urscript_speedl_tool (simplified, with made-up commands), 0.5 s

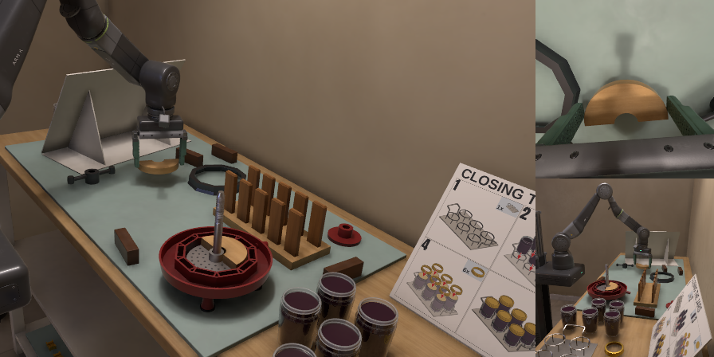R -235 524 1229, -1 100 3, -93 0 -37, 107. Base. Camera 600, 4 40 91, 99 -10 0

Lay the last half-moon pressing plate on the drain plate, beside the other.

speedl(in_tool([0.224, 0.043, -0.037, 0.03, -0.06, 0.54]), a=5)
rq_move(27)
set_base([0.000, 0.000, 0.000])
